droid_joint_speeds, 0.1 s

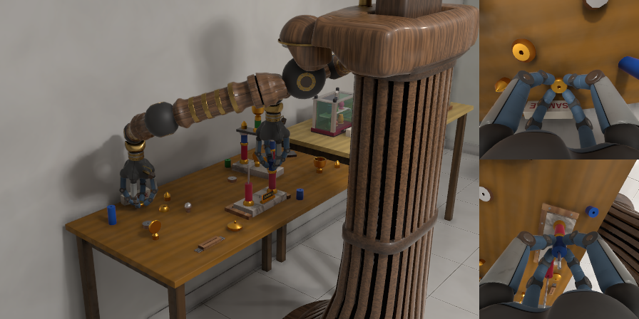R joints 40 75 -108 131 66 -87 -56, 446 -73 876, 0 0 -100, -87 49 0, 25, tips 0 -22 179, 23 0 179, -1 23 180, -23 0 179. L joints 42 74 -107 69 80 -69 -24, 778 338 754, 0 0 -100, -57 82 0, 30, tips 0 25 178, 25 0 178, 1 -24 178, -24 0 178. Torso joints 353. Base. Camera -878 1619 1713, 62 -70 -36, -75 -66 -1

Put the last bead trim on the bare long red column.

[-0.01, 0.04, 0.07, 0.03, 0.07, -0.03, 0.01, 0.85, 0.000, -0.014, 0.001, 0.023, 0.000, 0.001, 0.000, 0.017, 0.000, -0.018, -0.001, 0.000, 0.21, 0.24, 0.02, 0.70, -0.01, -0.16, 0.37, 0.92, 0.000, 0.000, 0.000, 0.000, 0.000, 0.000, 0.000, 0.000, 0.000, 0.000, 0.000, 0.000, 0.006, 0.000, 0.000, 0.00]
